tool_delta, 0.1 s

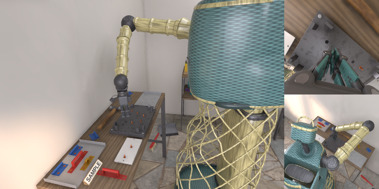R -154 578 970, 0 100 0, -9 0 100, 5. Base. Camera 664, -3 41 91, 100 8 0

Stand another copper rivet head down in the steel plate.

R499549501500500501495 B500500500
